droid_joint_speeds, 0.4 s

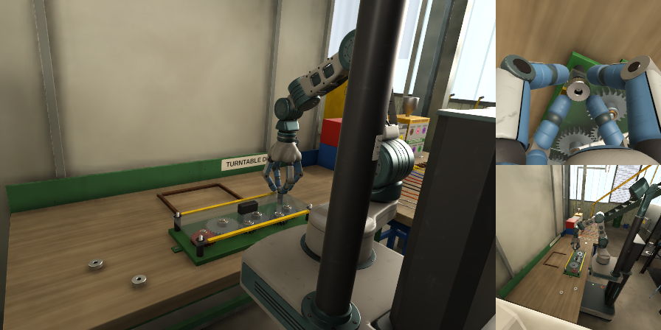R joints 79 -81 12 120 0 48 -159, 418 -154 78, 0 0 -100, -94 33 0, 35, tips 0 -27 157, 26 0 156, 0 26 156, -26 0 156. Torso joints 583. Base. Camera -290 505 443, 77 -56 -30, -57 -82 6

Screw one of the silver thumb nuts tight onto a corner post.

[0.00, 0.00, -0.01, 0.01, -0.01, -0.01, -0.12, 0.76, 0.000, 0.000, 0.001, 0.000, 0.000, -0.001, 0.000, 0.000, -0.001, 0.001, 0.000, -0.001, 0.000, 0.000, 0.000, 0.000]
